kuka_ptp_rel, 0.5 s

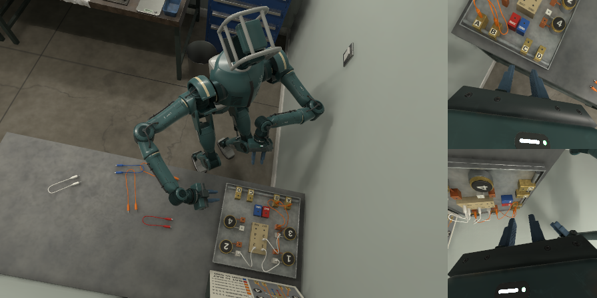R joints 104 81 -115 87 149 -65 95, 465 -367 965, 26 77 -58, -95 32 0, 27. L joints 86 6 -82 108 57 -89 72, 422 -104 984, 48 -25 -84, -45 -89 0, 33. Torso joints 356. Base. Camera 677 -631 2203, -29 31 -91, 52 85 12

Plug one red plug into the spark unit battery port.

R: PTP_REL {A1 -0.09, A2 -0.10, A3 -0.03, A4 -0.20, A5 0.14, A6 -0.05, A7 -0.15}
L: PTP_REL {A1 -0.01, A2 -0.08, A3 -0.03, A4 -0.17, A5 0.01, A6 0.04, A7 -0.07}
SET_base({forward 27.2, left -42.5, turn_left -6.29})
